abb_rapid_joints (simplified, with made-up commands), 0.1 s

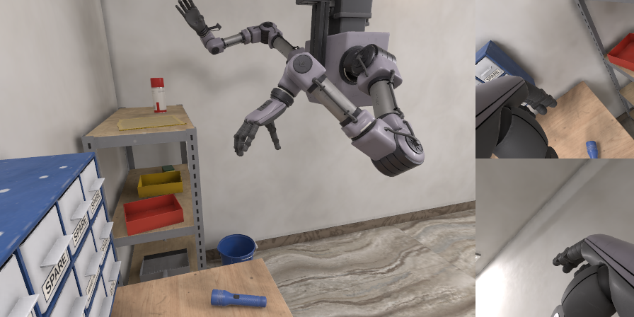R joints -13 125 95 82 68 93, 521 -382 1766, 24 97 8, 53 -19 83, 96, tips 15 -12 123, 26 105 124, 5 106 125, -16 106 122, -40 102 103. L joints 22 47 126 -134 101 -154, 445 286 1286, 0 0 -100, -100 0 0, 96, tips 15 12 123, 26 -105 124, 5 -106 125, -16 -106 122, -40 -102 103. Torso joints 680. Base. Camera 683 961 1492, -24 -92 -31, -97 26 -2
T_ROB_R: MoveAbsJ [-13.3,124.9,95.2,82.1,67.8,92.7], v10, fine, tool0;
T_ROB_R: g_MoveTo 96.0;
T_ROB_R: Set_thumb [15.0,-12.1,123.1];
T_ROB_R: Set_index [25.9,105.5,124.4];
T_ROB_R: Set_middle [5.0,106.4,125.3];
T_ROB_R: Set_ring [-16.1,106.2,121.7];
T_ROB_R: Set_little [-39.7,102.1,103.2];
T_ROB_L: MoveAbsJ [22.4,46.6,126.5,-134.3,101.1,-153.9], v10, fine, tool0;
T_ROB_L: g_MoveTo 96.0;
T_ROB_L: Set_thumb [15.0,12.0,123.1];
T_ROB_L: Set_index [25.9,-105.4,124.4];
T_ROB_L: Set_middle [5.0,-106.2,125.3];
T_ROB_L: Set_ring [-16.1,-106.4,121.7];
T_ROB_L: Set_little [-39.7,-102.0,103.2];
Set_torso [680.3];
Set_base [0.0,0.0,0.0];

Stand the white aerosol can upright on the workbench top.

T_ROB_R: MoveAbsJ [-18.1,125.3,98.0,98.1,63.5,85.4], v800, fine, tool0;
T_ROB_R: Set_index [25.9,105.4,124.4];
T_ROB_R: Set_middle [5.0,106.3,125.3];
T_ROB_R: Set_ring [-16.1,106.2,121.8];
T_ROB_R: Set_little [-39.7,102.0,103.2];
T_ROB_L: MoveAbsJ [22.4,46.6,126.5,-134.2,101.1,-153.9], v10, fine, tool0;
Set_base [0.2,-0.1,0.0];
